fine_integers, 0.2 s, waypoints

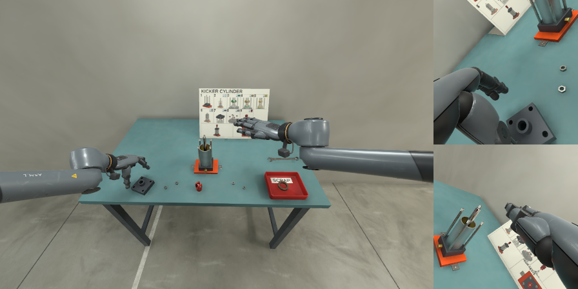R 579 -136 239, 26 23 -94, 73 59 35, 28, tips 58 103 74, 33 142 96, 6 153 101, -22 144 97. L 542 344 89, 0 0 -100, -93 36 0, 94, tips 17 9 123, 29 -101 125, 6 -102 125, -13 -41 66. Base. Head 0 42. Camera 134 0 636, 74 0 -67, 0 -100 0
57855,-13598,23946,12765,26724,4889,2833,5784,10296,7415,3330,14241,9626,560,15317,10129,-2190,14444,9678,54249,34424,8950,17756,-25885,27,9357,1707,857,12321,2856,-10121,12510,560,-10178,12473,-1316,-4072,6627,0,0,0,9,7331

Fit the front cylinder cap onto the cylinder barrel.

57851,-13611,23933,12767,26725,4888,2792,5723,10327,7416,3365,14238,9624,560,15328,10117,-2223,14394,9757,54262,34425,8234,17757,-25875,31,9324,1714,873,12359,2818,-10120,12511,560,-10227,12468,-1335,-4070,6638,0,2,-1,19,7332
